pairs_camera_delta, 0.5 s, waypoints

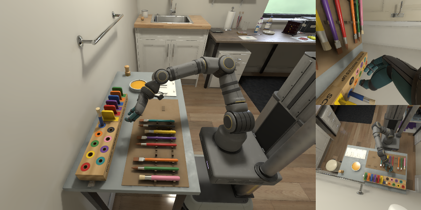R -125 49 635, -74 50 45, -5 63 -77, 23, tips 13 22 105, 20 57 105, 5 57 105. Base. Camera 577, 1 -75 -66

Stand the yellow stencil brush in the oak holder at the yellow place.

position x=+76 y=+22 z=+19 rotation rx=-6.4 ry=+18.4 rz=-28.2 grip=+1 thumb thumb_x=+0 thumb_y=-1 thumb_z=+0 middle middle_x=+0 middle_y=+0 middle_z=+0
